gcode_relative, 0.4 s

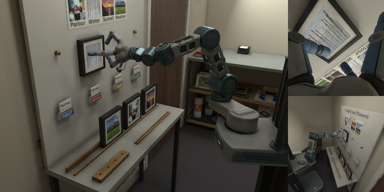R 740 -139 519, 92 -40 3, -3 1 100, 40, tips 0 -29 128, 124 0 138, 0 29 128, -123 0 138. Camera 447 1151 809, 6 -92 -38, -100 -7 1

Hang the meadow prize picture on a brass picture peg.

G91 G1 X-29.6 Y12.9 Z-90.2 A3.2 B7.0 C0.0 S40.2
